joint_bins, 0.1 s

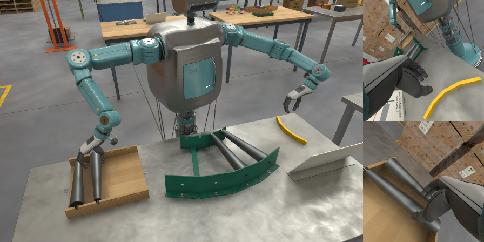R joints 84 104 -118 112 43 -76 132, 205 -627 88, 0 0 -100, -28 -96 0, 55, tips 15 12 125, 21 81 125, 4 82 126. L joints 68 52 -67 66 111 -90 -98, 471 338 145, 0 0 -100, 30 96 0, 26, tips 15 -27 124, 21 -67 125, 4 -67 125. Torso joints 365. Base. Camera 1068 -738 837, -69 45 -57, 56 83 -2

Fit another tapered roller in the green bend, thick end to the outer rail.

128 127 128 128 128 128 129 145 128 128 128 128 128 128 128 128 128 128 128 128 128 128 128 128 69 128 128 128 128 128 128 128 128 128 128 128 128 128
